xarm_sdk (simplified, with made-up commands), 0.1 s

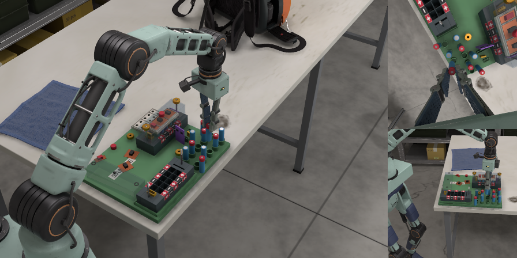R 595 219 1017, 1 -1 -100, -18 98 -1, 16. Base. Camera -101 -791 2066, 40 64 -66, 84 -54 0
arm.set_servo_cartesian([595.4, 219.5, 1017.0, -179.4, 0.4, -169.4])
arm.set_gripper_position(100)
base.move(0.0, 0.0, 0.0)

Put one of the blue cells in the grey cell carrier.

arm.set_servo_cartesian([557.3, 199.7, 1020.5, -179.6, 0.1, -167.9])
arm.set_gripper_position(72)
base.move(-0.2, 0.0, 0.0)
